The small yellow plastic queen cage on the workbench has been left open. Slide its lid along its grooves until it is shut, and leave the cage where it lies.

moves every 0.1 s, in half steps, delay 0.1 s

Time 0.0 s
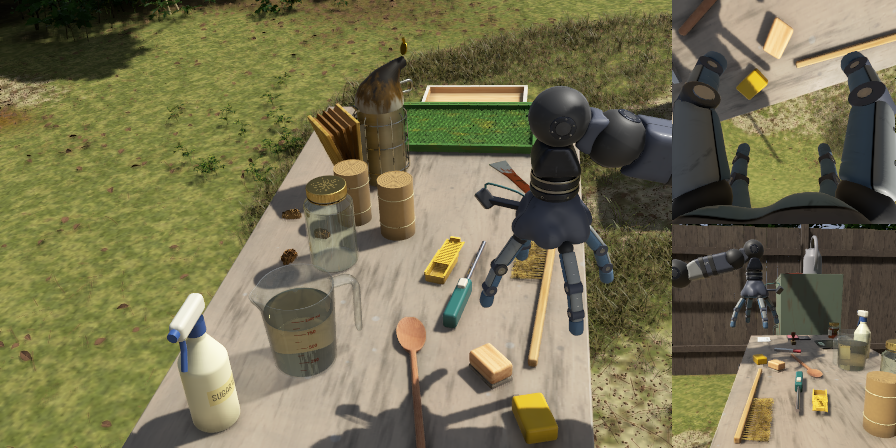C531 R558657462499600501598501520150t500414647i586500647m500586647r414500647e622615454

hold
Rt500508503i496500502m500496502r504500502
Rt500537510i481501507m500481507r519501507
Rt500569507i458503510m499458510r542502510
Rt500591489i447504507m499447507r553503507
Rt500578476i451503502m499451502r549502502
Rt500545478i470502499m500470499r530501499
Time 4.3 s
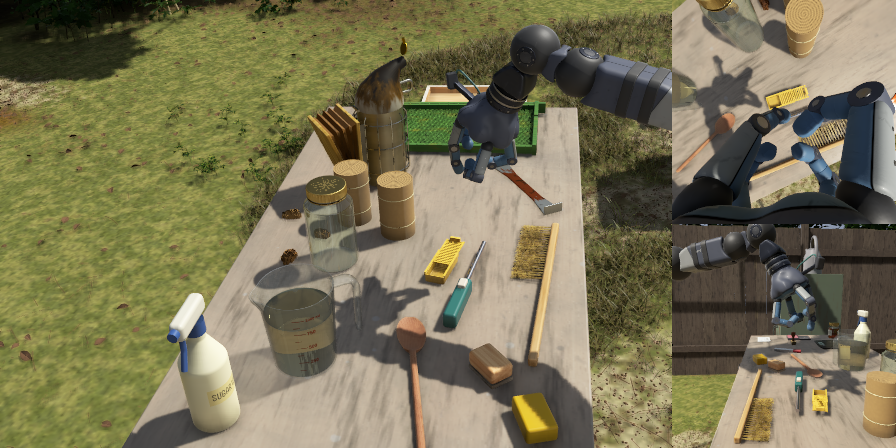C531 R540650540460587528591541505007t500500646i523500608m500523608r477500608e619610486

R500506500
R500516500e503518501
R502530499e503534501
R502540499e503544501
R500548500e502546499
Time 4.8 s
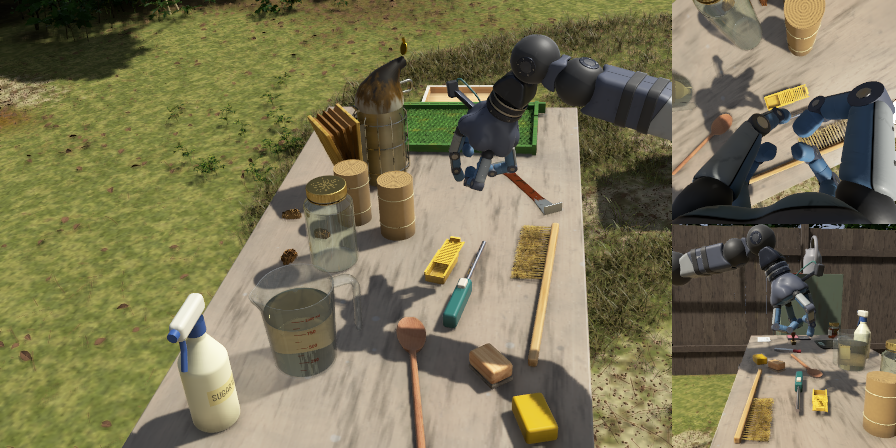C531 R540654540460587528591541505007t500500646i523500608m500523608r477500608e619614486

R500556500e502548499
R500554500e502546499
R500546500e502544499
R500542500e502542499
R500542500e502542499
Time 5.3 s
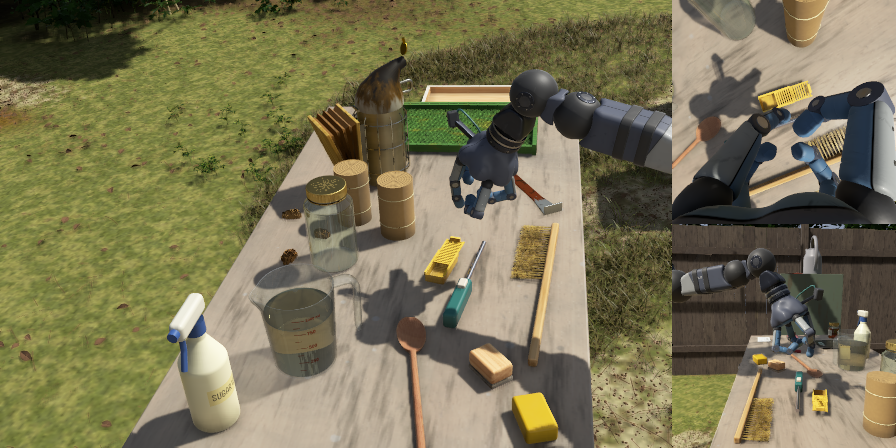C531 R540668540460587528591541505007t500500646i523500608m500523608r477500608e619626486

R500542500e501542502
R500540500e501542502
R500540500e500542500
R500542500e500542500
R500540500e500542500
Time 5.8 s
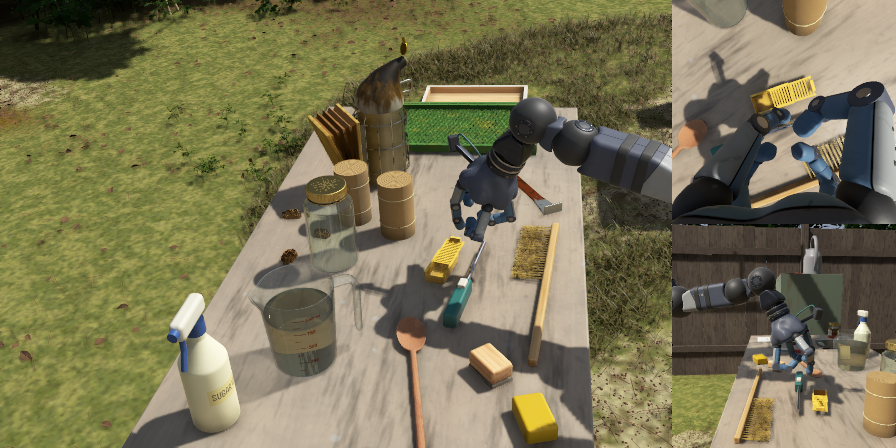C531 R540680540460587528591541505007t500500646i523500608m500523608r477500608e619639486

R500542500e501544502
R500538500e501544502
R500530500e499540503
R498514501
hold
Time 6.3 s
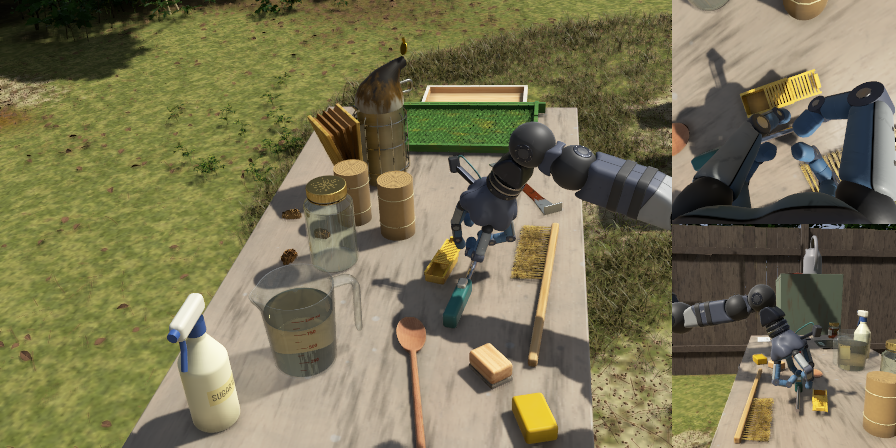C531 R540689540460587528591541505007t500500646i523500608m500523608r477500608e619649486

hold
hold
hold
hold
R483510507499498498500
R468518517497498497500
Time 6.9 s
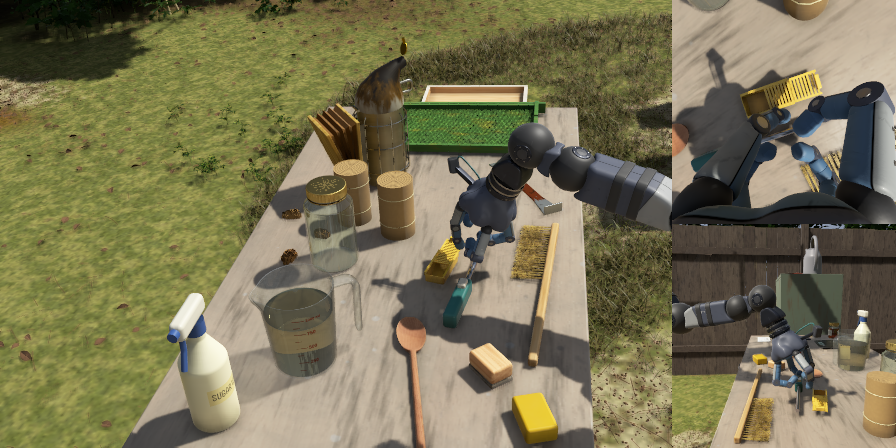C531 R539690541460587527591540505007t500500646i523500608m500523608r477500608e618647487

R464520518
R473522515
R487522504
R494518502
hold
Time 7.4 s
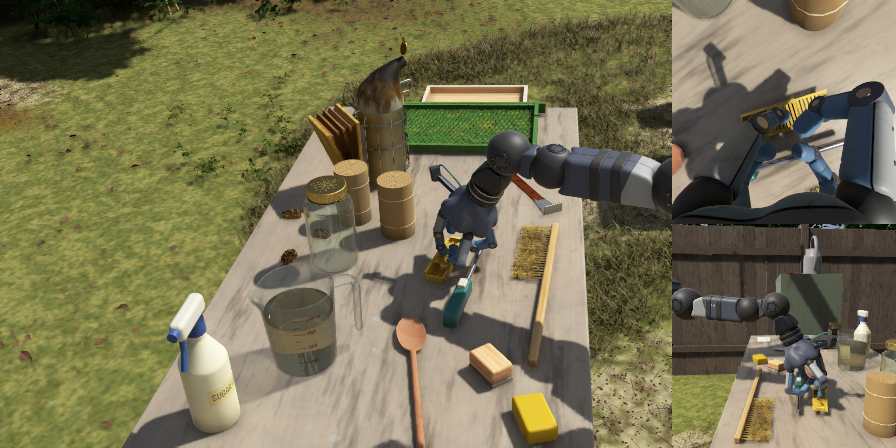C531 R532694544461588526592539505007t500501646i523500608m500523608r477500608e613638490

R502508499
R504508499
Rt500498501
R503508497
R499510492t500498502
R498510486497502497500t500498502
R493510479
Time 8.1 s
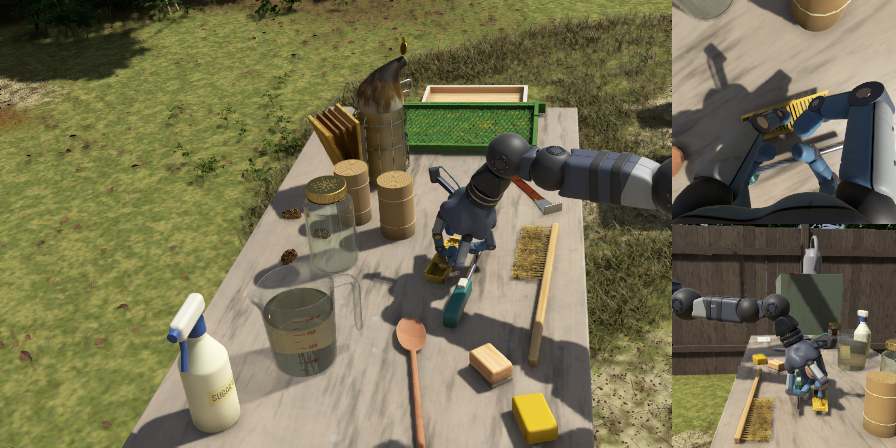C531 R532694543461588526592540505006t500501646i523500608m500523608r477500608e612638489

R491510473496500499500t500497502
R491510471
R493510473498500501500
R491510473498500501500t500497502
R491510473
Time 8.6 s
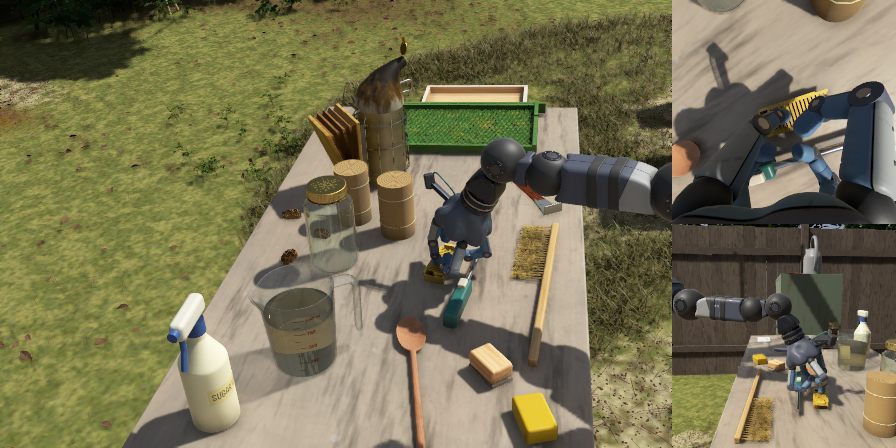C531 R529694536460588525591541504007t500500647i523500608m500523608r477500608e611639486

R493510479497500499500t500497501
R497510484
R501510491497500499500
hold
hold
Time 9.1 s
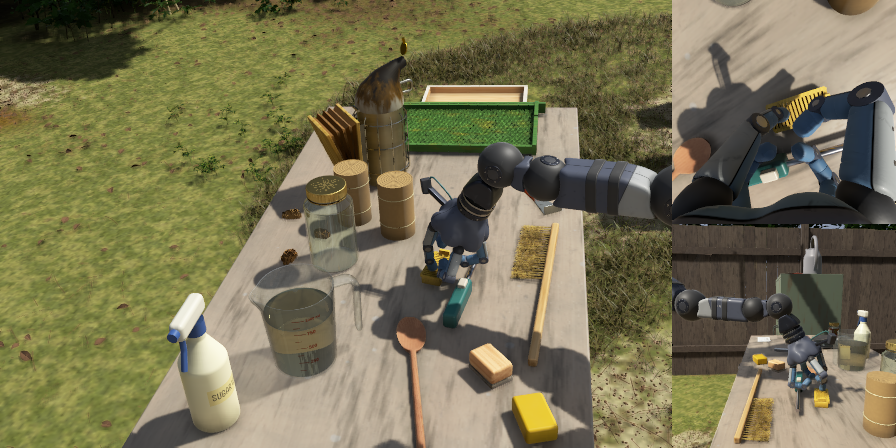C531 R527694534459588524591541503009t500498647i523500608m500523608r477500608e611639485

R505500496t500501500
R505490496
R505470496501500504500
R507450496505500509500t500501499
R516444491508500512500t500501499
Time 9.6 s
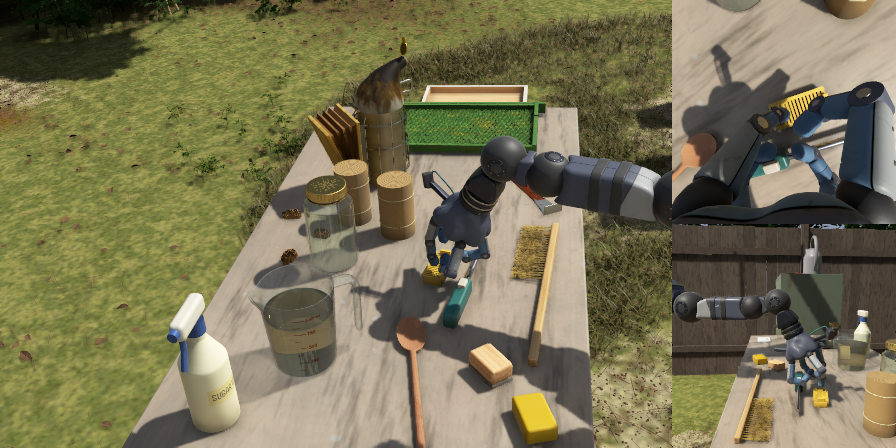C531 R528688533457587525590543504008t500499647i523500608m500523608r477500608e613643484

R519444488509500514500
R517456488506500511500
R515470493504500507500
R506484498
R501496497501500502500
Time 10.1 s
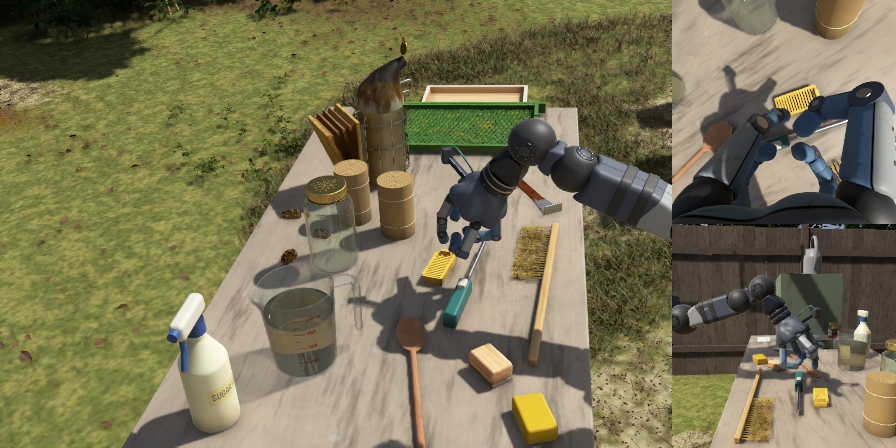C531 R532678531450582529586551506008t500500647i523500608m500523608r477500608e618651481

hold
hold
hold
Rt500488505i503500511m500503511r497500511
Rt500460509i520500531m500520531r480500531
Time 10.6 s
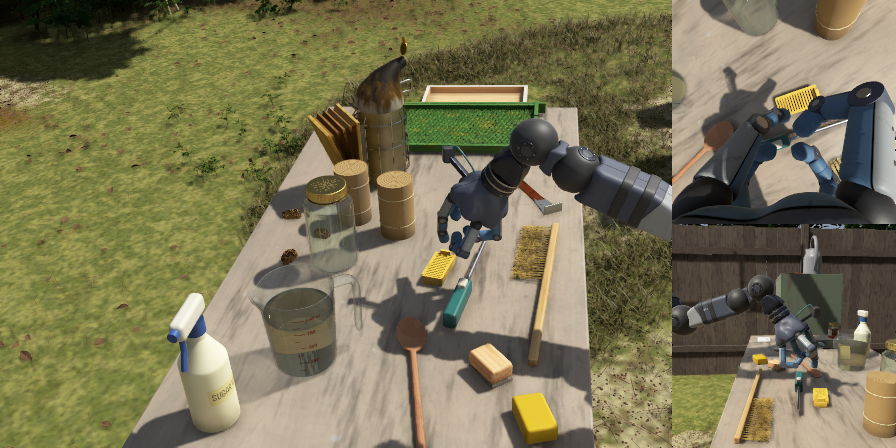C531 R532678531450581529586551506010t500498648i524500611m500524611r476500610e618651481

Rt500432505i546500538m500546538r454500538
Rt500430496i556500526m500556526r444500526
Rt500453491i540500509m500540509r460500509
Rt500477493i522500499m500522499r478500499
Rt500492496m500508498
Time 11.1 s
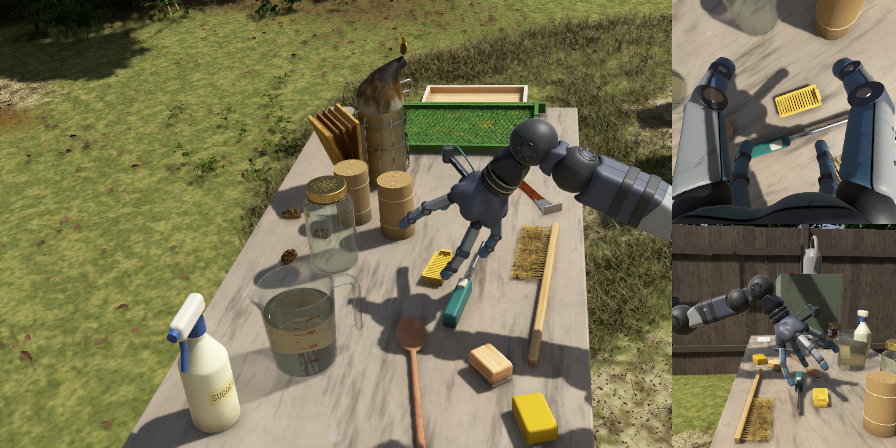C531 R532678531450581529586551506149t500417648i581500648m500582648r419500648e618651481

hold
hold
hold
hold
hold
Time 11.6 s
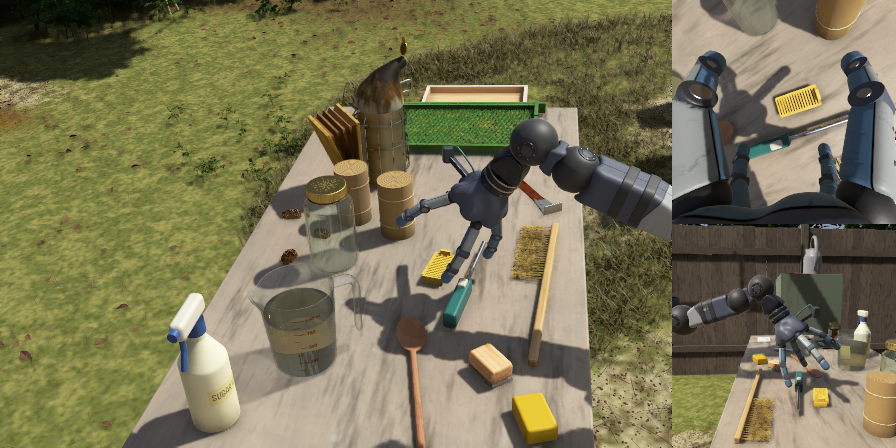C531 R532678531450581529586551506150t500414646i586500647m500586647r414500647e618651481

hold
hold
hold
hold
hold
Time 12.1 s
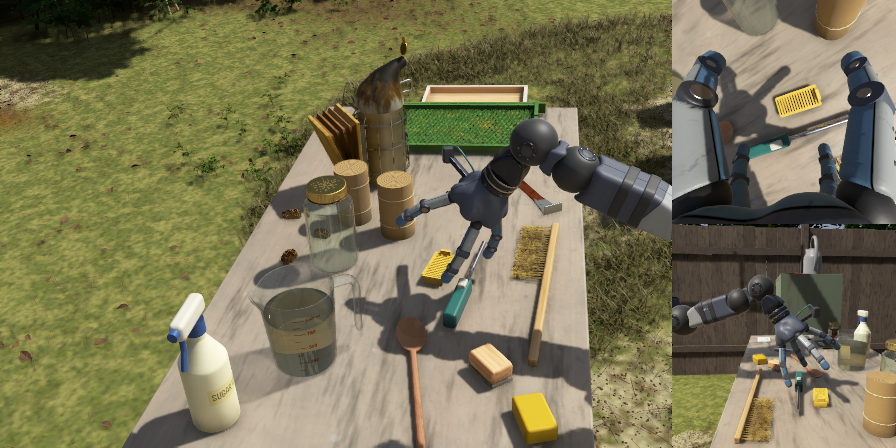C531 R532678531450581529586551506150t500414646i586500647m500586647r414500647e618651481

hold
hold
hold
hold
hold
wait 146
done
